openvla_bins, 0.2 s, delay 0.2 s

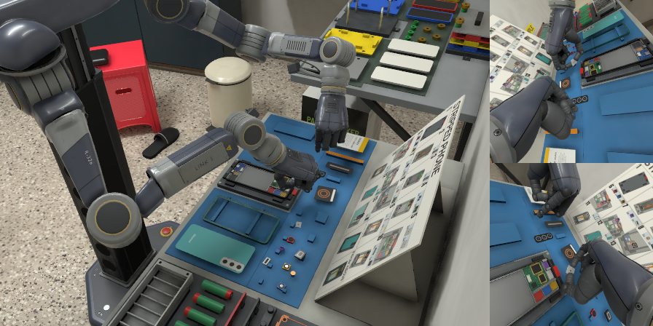R 123 60 1104, 7 73 68, 99 -15 6, 5, tips 18 32 106, 18 61 108, 6 44 63, -10 42 56, -22 41 52. L 186 -38 1193, -5 77 64, 12 -63 76, 0, tips 21 -44 80, 18 -47 124, 6 -43 74, -10 -40 66, -22 -39 60. Base. Camera 834, -5 -74 -67

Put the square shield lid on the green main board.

120 122 142 130 157 156 0 128 128 128 128 128 128 128 128 128 128 128 128 128 128 128 128 128 128 128 128 128 0 128 128 128 128 128 128 128 128 128 128 128 128 128 128 128 128 128 128
